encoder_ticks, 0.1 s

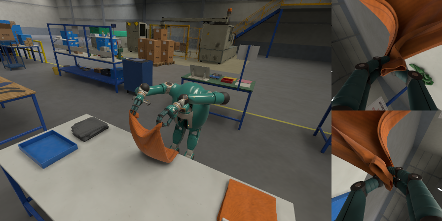R joints 93 45 -43 79 49 -65 13, 731 -107 419, 85 23 -47, 32 48 82, 0, tips 0 -3 141, 12 6 145, -12 5 145. L joints 117 54 -89 78 66 -42 32, 736 103 413, 86 -23 -46, -32 47 -83, 0, tips 0 8 145, 12 -2 145, -12 -3 148. Torso joints 470. Base. Camera 1418 522 909, -78 -44 -45, -51 86 5
3103,2560,1557,2944,2602,1308,2201,0,0,-3,141,12,6,145,-12,5,145,3374,2662,1041,2940,2802,1571,2411,0,0,8,145,12,-2,145,-12,-3,148,470,0,0,2048

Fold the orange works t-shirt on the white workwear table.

3092,2543,1551,2910,2592,1339,2188,0,0,16,129,12,-13,134,-12,-12,134,3353,2642,1040,2907,2793,1592,2404,0,0,-22,126,12,19,133,-12,23,132,470,0,0,2048
